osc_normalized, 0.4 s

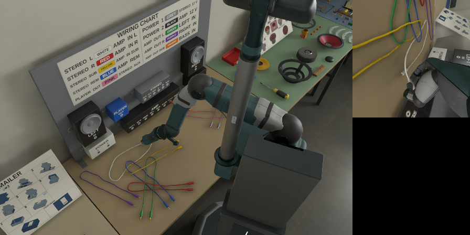R 125 611 48, 60 42 -68, -72 66 -22, 1, tips 18 34 106, 19 56 108, 7 45 63. Base. Camera -682 121 1326, 59 24 -77, 37 -93 0

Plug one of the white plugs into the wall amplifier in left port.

[0.519, -0.036, -0.014, -0.400, -0.252, 0.156, 0.99, 0.011, 0.032, -0.018, 0.006, -0.021, -0.013, 0.000, 0.000, 0.000, 0.000, 0.000, 0.000]
